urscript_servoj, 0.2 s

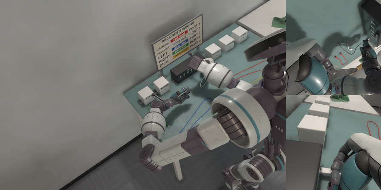R joints 32 3 -20 82 -31 -103 120, 710 -216 36, 34 -6 -94, -22 -98 -2, 0, tips 24 46 133, 28 66 136, 9 56 79. L joints 41 46 -62 87 141 -55 73, 558 57 145, -9 -90 42, 0 42 91, 11, tips 21 -36 153, 23 -80 155, 9 -54 93. Torso joints 553. Base. Camera -343 649 1560, 59 -18 -79, -51 -84 -19
servoj([0.5601, 0.0577, -0.3468, 1.4369, -0.5418, -1.8024, 2.0941]) # right
rq_move(255) # right
set_thumb([0.024, 0.046, 0.133]) # right
set_index([0.028, 0.066, 0.136]) # right
set_middle([0.009, 0.056, 0.079]) # right
servoj([0.7238, 0.8031, -1.0738, 1.5202, 2.4533, -0.9606, 1.2724]) # left
rq_move(231) # left
set_thumb([0.021, -0.036, 0.153]) # left
set_index([0.023, -0.080, 0.155]) # left
set_middle([0.009, -0.054, 0.093]) # left
set_torso([0.553])
set_base([0.000, 0.000, 0.0000])

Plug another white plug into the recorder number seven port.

servoj([0.5749, 0.0531, -0.3453, 1.4089, -0.5405, -1.7888, 2.0980]) # right
set_thumb([0.025, 0.055, 0.129]) # right
set_index([0.030, 0.055, 0.129]) # right
servoj([0.7239, 0.7988, -1.0746, 1.5109, 2.4546, -0.9653, 1.2712]) # left
rq_move(232) # left
set_middle([0.009, -0.054, 0.092]) # left
